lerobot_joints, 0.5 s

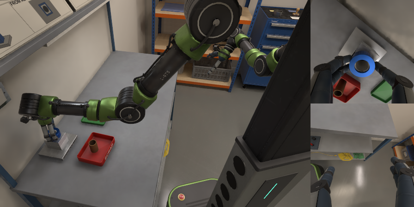R joints 7 26 71 37 -114 9, 652 -160 124, 42 44 -79, 89 -38 26, 126, tips 0 -75 146, 12 74 147, -12 74 147. L joints 77 29 67 37 -82 109, 280 773 100, -1 0 -100, 99 11 -1, 47, tips 0 33 145, 12 -31 146, -12 -31 146. Torso joints 758. Base. Camera -391 482 796, 73 -19 -66, -24 -97 2
{"right_j1.pos": 7.0, "right_j2.pos": 26.0, "right_j3.pos": 70.6, "right_j4.pos": 36.7, "right_j5.pos": -113.8, "right_j6.pos": 9.1, "right_grip.pos": 100, "right_thumb_x.pos": 0.0, "right_thumb_y.pos": -74.8, "right_thumb_z.pos": 145.6, "right_index_x.pos": 11.5, "right_index_y.pos": 73.6, "right_index_z.pos": 146.7, "right_middle_x.pos": -11.5, "right_middle_y.pos": 73.6, "right_middle_z.pos": 146.7, "left_j1.pos": 76.7, "left_j2.pos": 28.9, "left_j3.pos": 66.7, "left_j4.pos": 37.4, "left_j5.pos": -81.9, "left_j6.pos": 108.9, "left_grip.pos": 37, "left_thumb_x.pos": 0.0, "left_thumb_y.pos": 33.1, "left_thumb_z.pos": 144.7, "left_index_x.pos": 11.5, "left_index_y.pos": -31.0, "left_index_z.pos": 146.4, "left_middle_x.pos": -11.5, "left_middle_y.pos": -30.8, "left_middle_z.pos": 146.3, "t1.pos": 757.6, "forward.pos": 0.0, "left.pos": 0.0, "turn_left.pos": 0.0}

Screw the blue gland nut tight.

{"right_j1.pos": 6.9, "right_j2.pos": 26.0, "right_j3.pos": 70.7, "right_j4.pos": 36.6, "right_j5.pos": -113.8, "right_j6.pos": 9.2, "right_grip.pos": 100, "right_thumb_x.pos": 0.0, "right_thumb_y.pos": -74.8, "right_thumb_z.pos": 145.6, "right_index_x.pos": 11.5, "right_index_y.pos": 73.6, "right_index_z.pos": 146.8, "right_middle_x.pos": -11.5, "right_middle_y.pos": 73.6, "right_middle_z.pos": 146.8, "left_j1.pos": 77.0, "left_j2.pos": 31.6, "left_j3.pos": 62.3, "left_j4.pos": 39.4, "left_j5.pos": -88.5, "left_j6.pos": 97.2, "left_grip.pos": 25, "left_thumb_x.pos": 0.0, "left_thumb_y.pos": 3.2, "left_thumb_z.pos": 134.7, "left_index_x.pos": 11.5, "left_index_y.pos": -6.9, "left_index_z.pos": 139.4, "left_middle_x.pos": -11.5, "left_middle_y.pos": -6.9, "left_middle_z.pos": 139.3, "t1.pos": 757.6, "forward.pos": 0.0, "left.pos": 0.0, "turn_left.pos": 0.0}
